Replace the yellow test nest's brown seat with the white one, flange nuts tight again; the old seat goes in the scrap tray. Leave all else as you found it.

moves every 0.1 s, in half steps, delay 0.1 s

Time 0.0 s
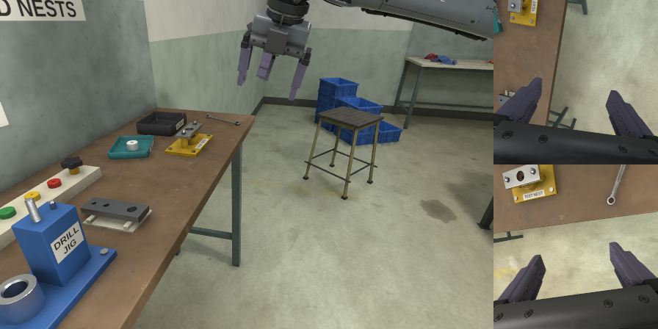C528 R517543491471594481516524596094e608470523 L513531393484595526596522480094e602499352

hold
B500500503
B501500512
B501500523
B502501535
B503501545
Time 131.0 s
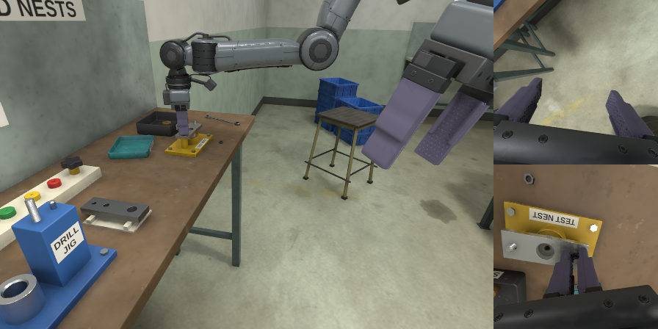C528 R457576448500600500484500401012e547516446 L542531316470595508583522551094e633521331

R498502500500608500500
R498502500500608500500
R498502500500610502500
R498502502500610502500
R498502502500608500500
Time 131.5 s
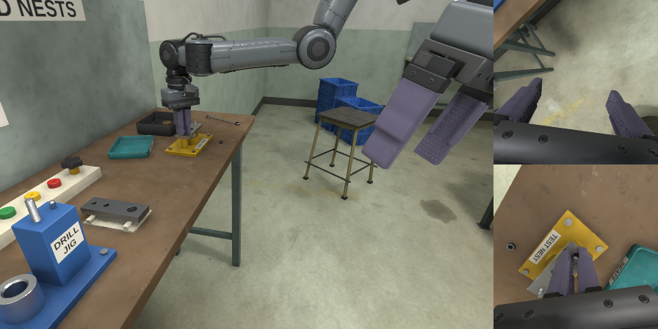C528 R457576448500600500411500454012e544514443 L542531316470595508583522551094e633521331

R498502502500610500500
R498502502500610500500e466482474
R498502502500608500500
R498502502500608500500e472482472
R500502502500610500500e482486479
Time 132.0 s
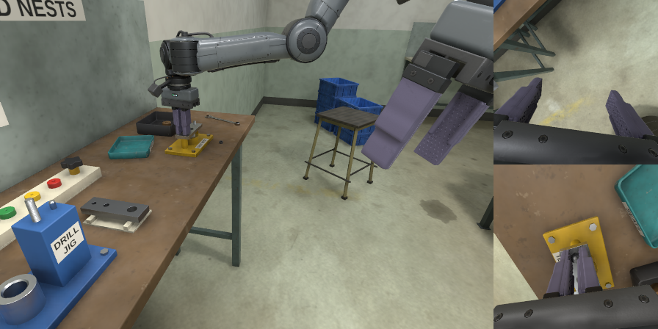C528 R457576448500600500422500562012e536510437 L542531316470595508583522551094e633521331

R500502502502610500500e491494491
R500502502502608500500e498500498
R500502502500608500500e502502500
R500502502500606500500e502500502
R500502500502598500517e502502502
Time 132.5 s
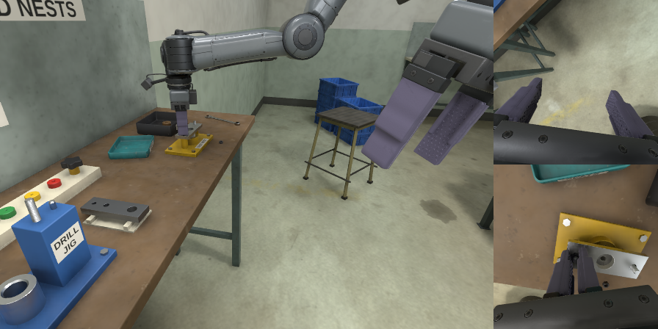C528 R457576448500600500513500599012e535509436 L542531316470595508583522551094e633521331

R500502500502562500500
R500502500500522500500
hold
R500498500500500500500
hold
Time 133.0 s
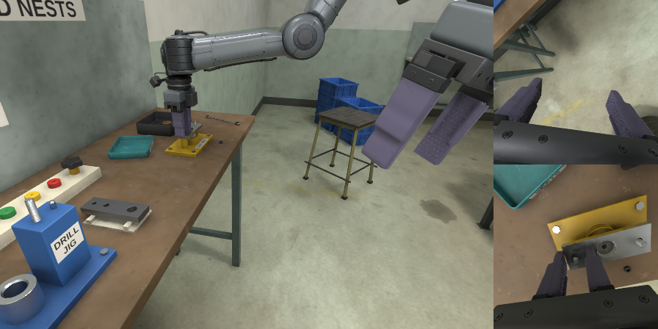C528 R457576448500600500531500595029e535509436 L542531316470595508583521551094e633521331

hold
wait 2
R500486500500492500500e510506523
R500472500500480500500e517512543
R504470506500454500500
R508474505500428500500
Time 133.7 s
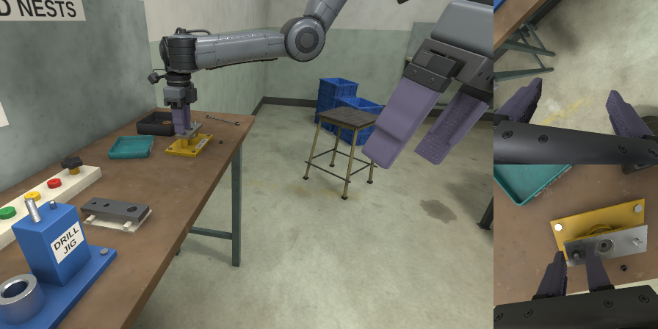C528 R457571449500600500513500599029e538511443 L542531316470595508583521551094e633521331

R519486511500414500500
R529496518498408500500
R534500520498408500500
R532500520500408500500
R532500522500408500500
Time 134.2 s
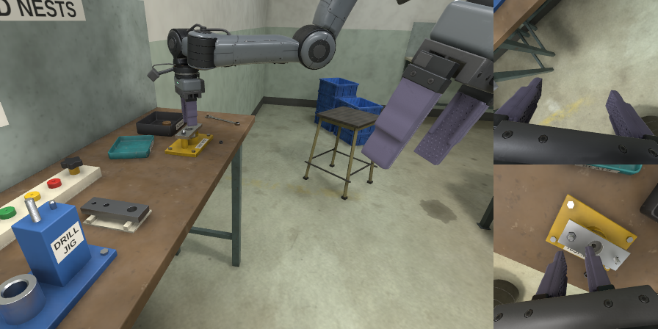C528 R465569453500600500433500574029e550517451 L542531316471595508583521551094e633521331

R534500522500408500500
R534502520500408500500
R532502520500408500500
R532500520500408500500
R534500522500408500500
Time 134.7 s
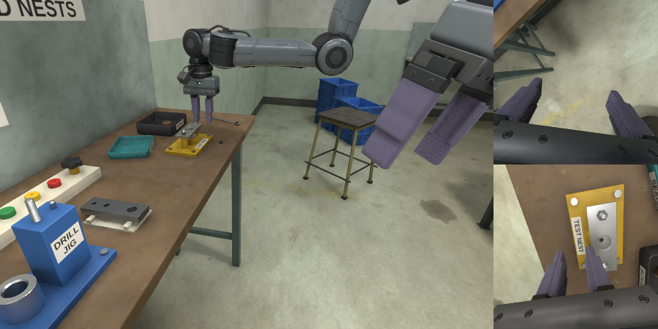C528 R473569458500600500400500503029e563520451 L542531316470595508583521551094e633521331

R532502520500408500500
R529504518500408500500
R525508516500408500500
R523514514500406498500
R517520511500406498500
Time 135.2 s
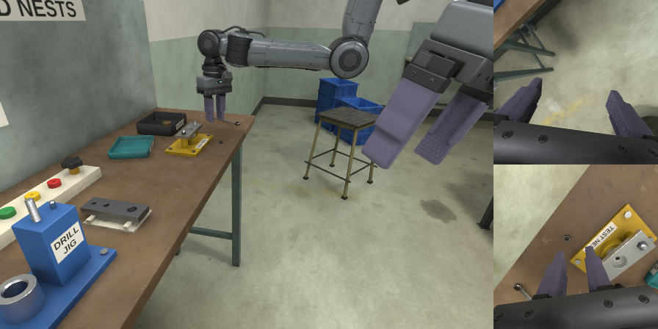C528 R481571464500600500435500424029e571521448 L542531316470595508583521551094e633521331

R511524507500408500500
R506530504500408500500
R504534502500408500500
R500534500500412500500
R500532500500420500500
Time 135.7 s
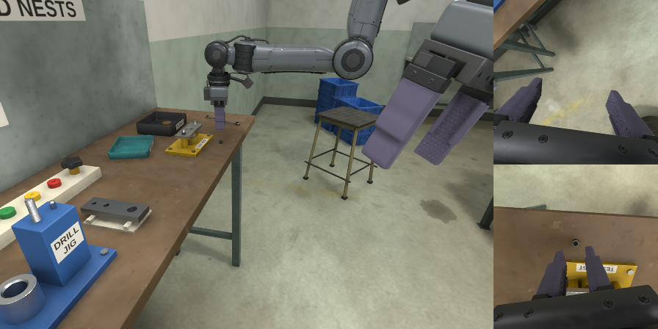C528 R484579465500600500519500402029e571521446 L542531316470595508583521551094e633521331

R500526502500440500500
R500518500500460500500
R500508500500480500500
hold
R500500500
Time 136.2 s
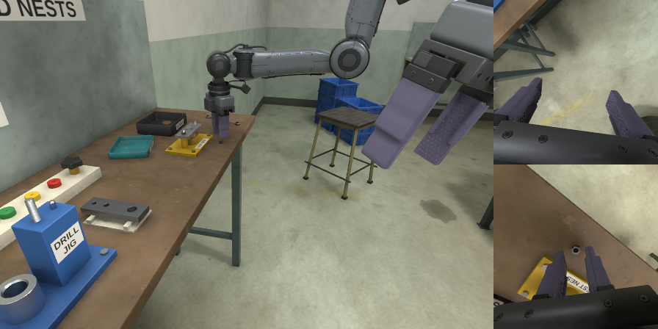C528 R483584465500600500558500418029e570521448 L542531316470595508583522551094e633521331

hold
R500502500500500500500
R500514500
R500528500
R502528500
R502522500
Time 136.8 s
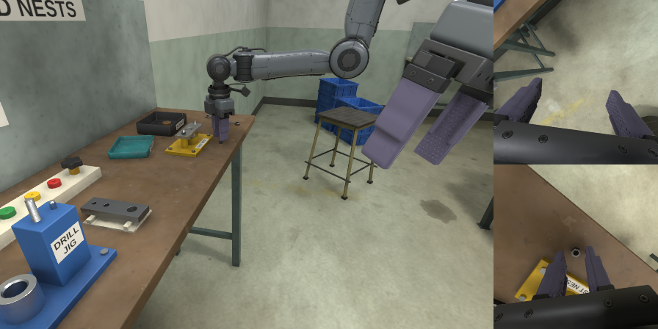C528 R483588465500600500558500418029e570521450 L542531316470595508583521551094e633521331

R500512500
hold
hold
R500500500500500500471
hold
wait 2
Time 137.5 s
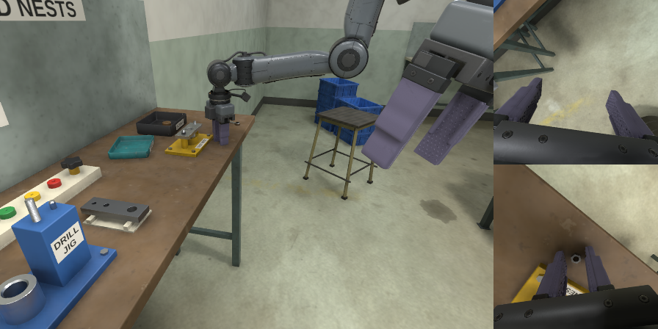C528 R484590465500600500558500418029e570521450 L542531316470595508583521551094e633521331

hold
hold
hold
hold
R500486500500486500500
R500470498498468500500
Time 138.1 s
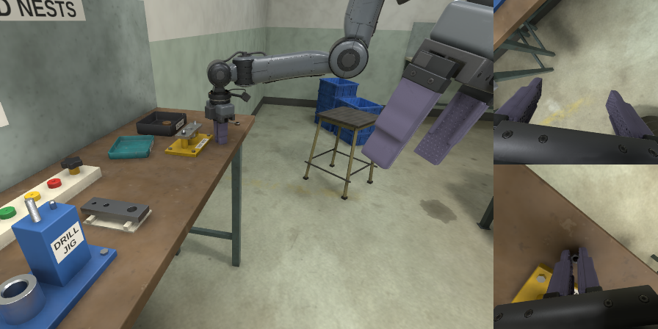C528 R484588465500600500564500423012e570521450 L542531316470595508583521551094e633521331

R498454498498446500500
R498444500500426500500
R498440502500416500500
R494442500500414500500
R484452503500414500500
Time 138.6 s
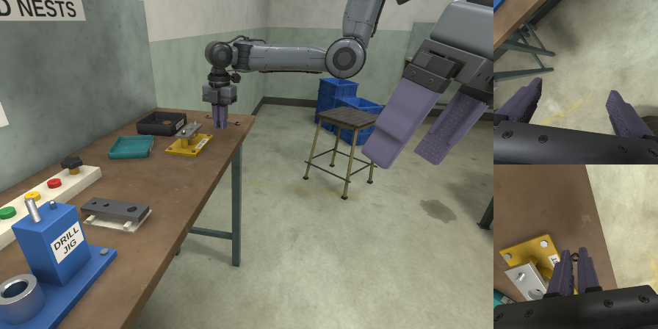C528 R483574465500600500598500478012e565521442 L542531316470595508583522551094e633521331

R472466506500414500500
R457478511500412500500
R445490514502412500500
R437496515502412500500
R439500515500414500500
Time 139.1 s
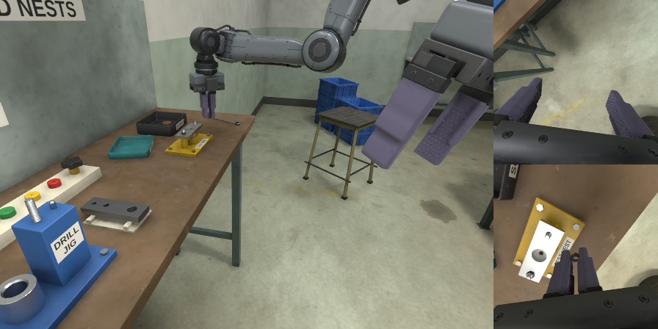C528 R469569468500600500576499565012e548516445 L542531316470595508583522551094e633521331

R451506512498422500500
R465514509498434500500e468482549
R480518503500456500500
R494520500500474502500
R500518500
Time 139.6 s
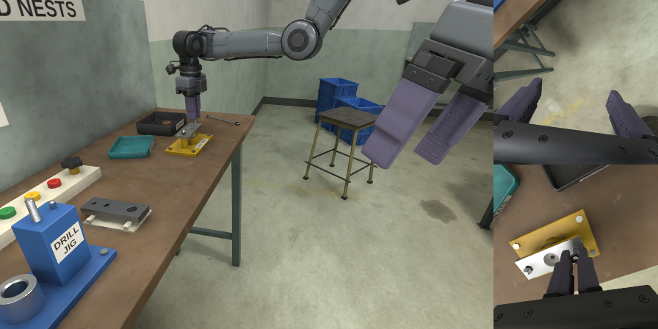C528 R462573470500600500538500592012e540512457 L542531316470595508583522551094e633521331

R502516502500498500500
R500508500
R500502500
hold
hold
R500502500
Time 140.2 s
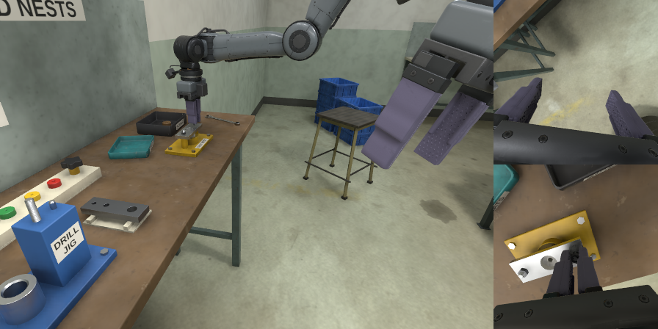C528 R462575470500600500538500592012e541512459 L542531316470595508583522551094e633521331

R500506500500508500500
R500504500500544500500
R500504500500584500500
R500504500500602500500
R500504500500606500500
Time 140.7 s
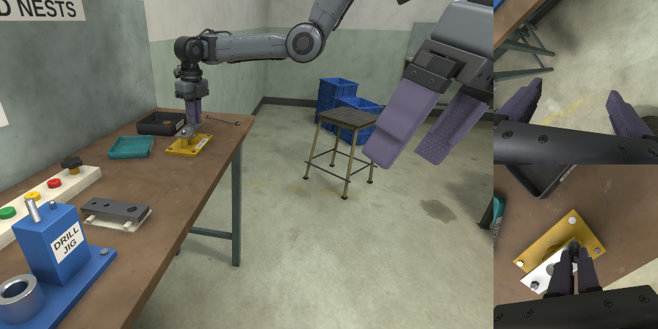C528 R462575470500600500580500560012e544514456 L542531316470595508583522551094e633521331

R500504500500608500500
R500504500500608500500
R500504500500606500500
R498504500500606500500
R498504500500608500500
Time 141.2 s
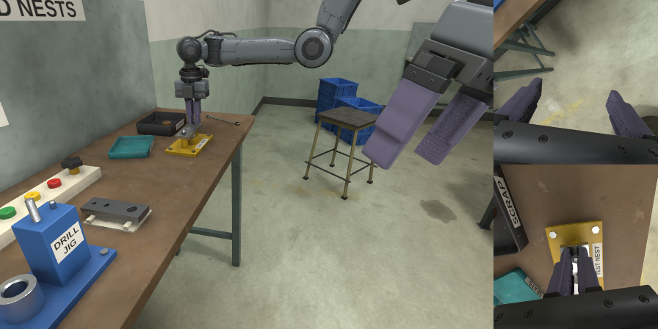C528 R462575470500600500589500455012e549516453 L542531316471595508583521551094e633521331

R498504500500608502500
R498504500500606502500
R498504500500606500500
R498504500500606500500
R498504500500606502500
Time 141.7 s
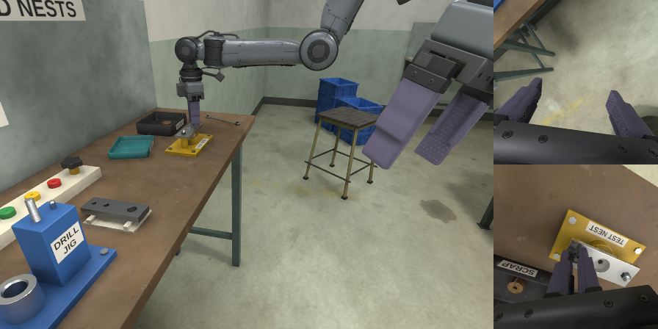C528 R462575470500600500519500402012e551517451 L542531316470595508583521551094e633521331

R498504500500608500500
R498504500500608500500
R498504500500606502500
R498504500500606500500
R498504500500606500500
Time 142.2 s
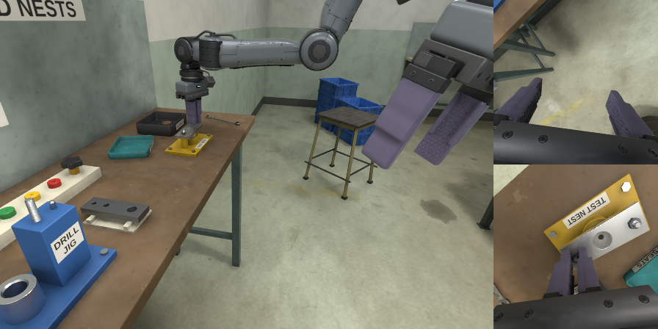C528 R462575470500600500427500431012e549516451 L542531316470595508583522551094e633521331

R498504500502608500500
R498504500502608500500
R498504500500606502500
R498504500500606502500
R498504500500606500500
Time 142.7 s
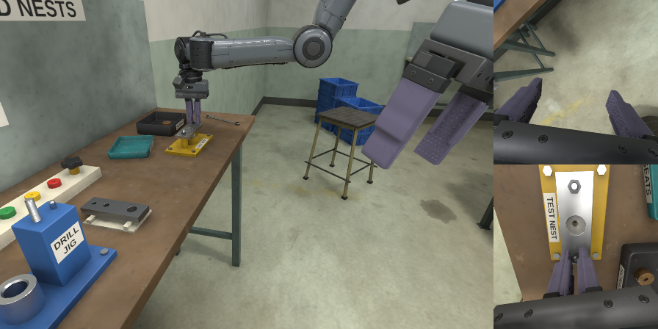C528 R462575470500600500406500535012e544514450 L542531316470595508583522551094e633521331

R498504502500608502500
R500504500500606502500
R500504500500606500500e485492487
R500504500500608500500e496498494
R500504500502606500500e498500494
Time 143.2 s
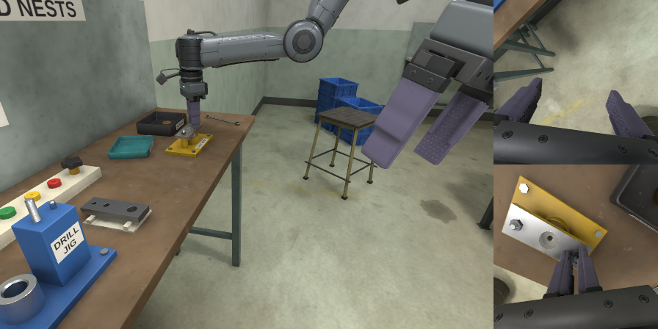C528 R462575470500600500470500595012e538511447 L542531316470595508583521551094e633521331

R500504500502598500510e500500496
R500504500500562500500
R500504500500524500500
hold
hold
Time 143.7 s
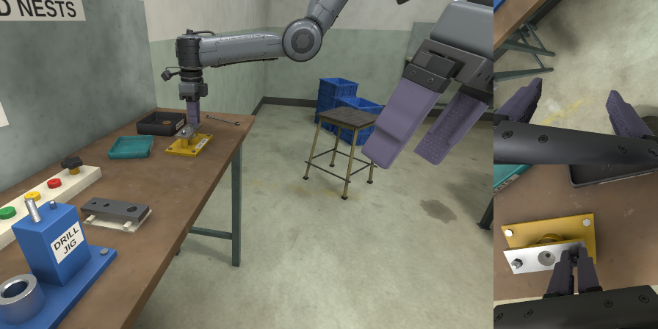C528 R462576470501600500518500598022e537511446 L542531316470595508583521551094e633521331

hold
hold
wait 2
R500500500500454500500
R500500500500406500500
R502500502500392500500
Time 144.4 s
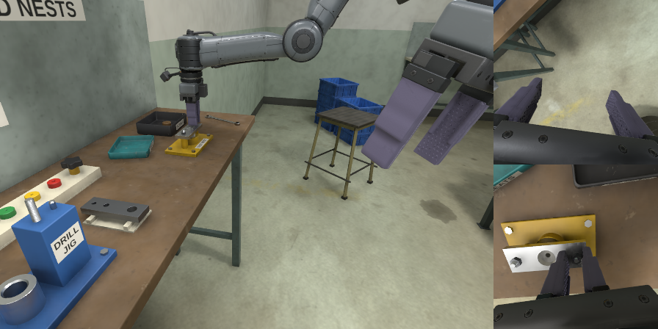C528 R462576470501600500493500600022e540513448 L542531316470595508583522551094e633521331

R500500500500392500500
R500500500498392500500
R500500500498392500500
R500500500498392502500
R500500500498392502500
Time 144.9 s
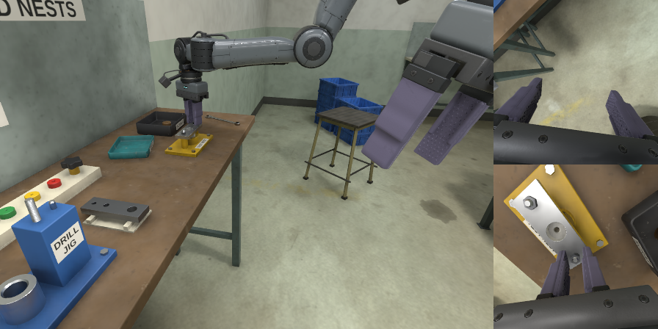C528 R462576470500600500406500534022e547516450 L542531316470595508583521551094e633521331

R500500500500394500500
R500500500500392500500
R500500500500392500500
R500500500500392500500
R500500500498392500500
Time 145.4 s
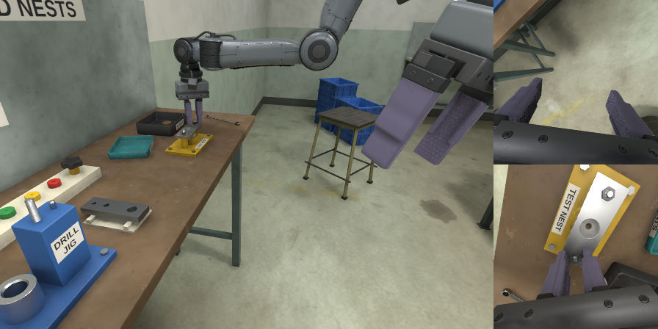C528 R462576470500600500417500444022e551517451 L542531316470595508583521551094e633521331

R500500500498394500500
R500500500500394500500
R500500500500392500500
R500500500500392500500
R498498500500392500500
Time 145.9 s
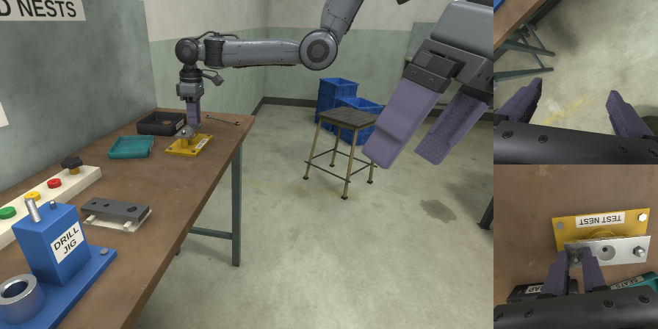C528 R462576470500600500517500401022e550517452 L542531316470595508583521551094e633521331

R498498500498392500500e481492511
R500500500498392500500
R500500500500392500500
R500500498500392500500
R500500500500392500500
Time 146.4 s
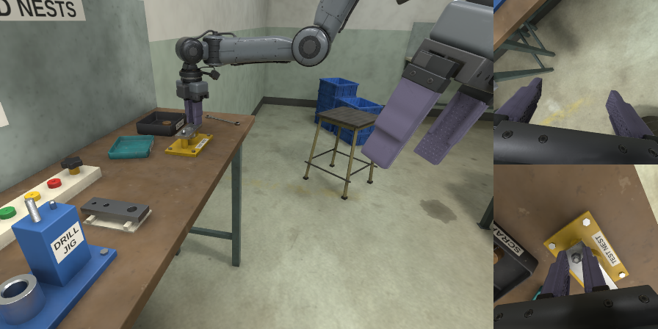C528 R462575470500600500590500456022e545514456 L542531316470595508583521551094e633521331

R500500502500392500500
R500500500500392498500
R500500498500392498500e483490515
R500498500498392500500e496498502
R502500498498392500500e502500498
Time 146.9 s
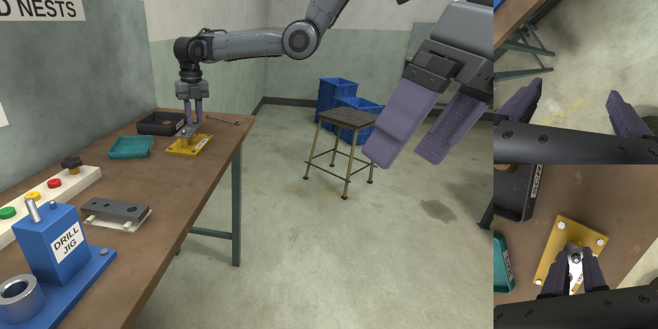C528 R462575470500600500583500556022e541511461 L542531316470595508583522551094e633521331

R500500500500394500500e502500498
R500500500500402500478e502502498
R500500500500438500500
R500500500500478500500
R500500500500496500500
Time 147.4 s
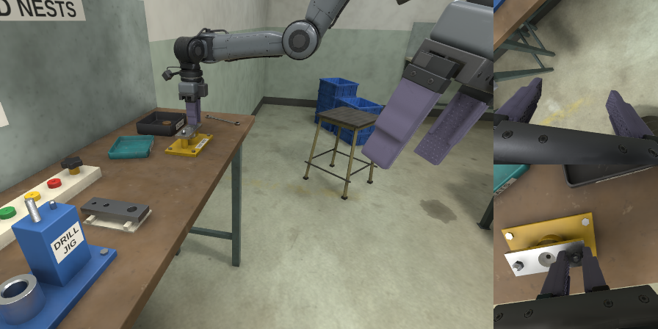C528 R462575470500600500518500598022e541511461 L542531316470595508583521551094e633521331

R500500500
hold
hold
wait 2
R500500500500546500500
R500500500500592500500e524518470
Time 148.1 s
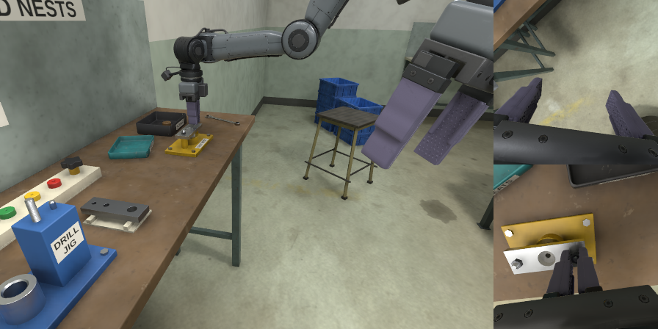C528 R462575470500600500532500595012e541512460 L542531316470595508583521551094e633521331

R500500500500608500500
R500500500500610500500
R500500500500608500500
R500500500500608500500
R500500500500608500500
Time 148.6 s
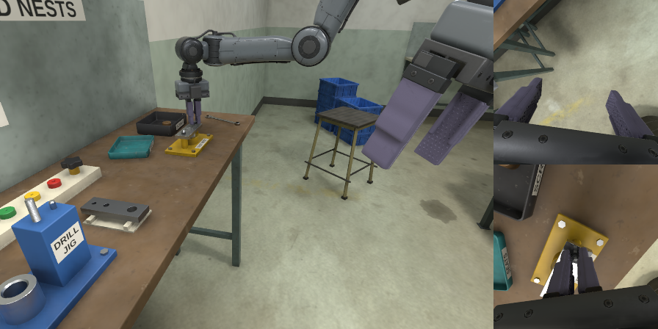C528 R462575470500600500598500521012e547515454 L542531316470595508583522551094e633521331

R500500500500608500500
R498500500500608500500
R498500500500608500500
R498500500500608500500
R498500500500608500500
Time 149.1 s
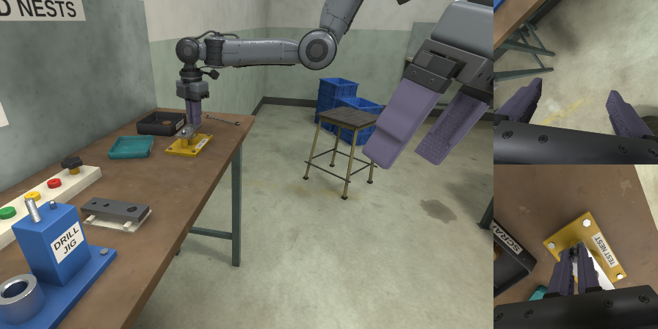C528 R462575470500600500559500419012e550517452 L542531316470595508583521551094e633521331

R498500500500608500500
R498500500500606500500
R498500500500606500500
R498502500502608500500
R498502500500608500500
